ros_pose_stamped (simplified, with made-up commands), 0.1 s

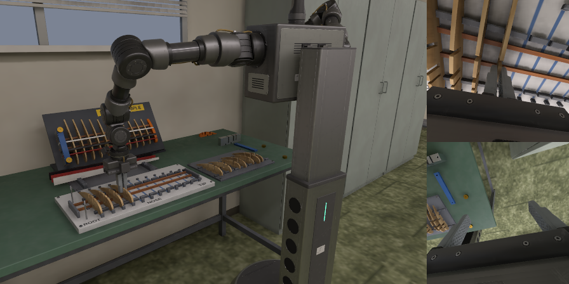R 492 -386 1139, 0 0 -100, 13 -99 0, 110. L 207 666 874, -1 0 -100, 15 -99 0, 5. Base. Camera -877 934 1383, 82 -50 -29, -52 -85 0
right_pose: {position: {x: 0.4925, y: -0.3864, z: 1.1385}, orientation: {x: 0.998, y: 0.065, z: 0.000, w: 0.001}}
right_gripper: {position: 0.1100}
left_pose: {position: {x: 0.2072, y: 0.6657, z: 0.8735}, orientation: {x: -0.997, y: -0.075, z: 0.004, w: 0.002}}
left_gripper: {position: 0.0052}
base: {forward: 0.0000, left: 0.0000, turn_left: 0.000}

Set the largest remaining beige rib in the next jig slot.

left_pose: {position: {x: 0.2070, y: 0.6654, z: 0.8707}, orientation: {x: -0.997, y: -0.075, z: 0.004, w: 0.002}}
left_gripper: {position: 0.0002}
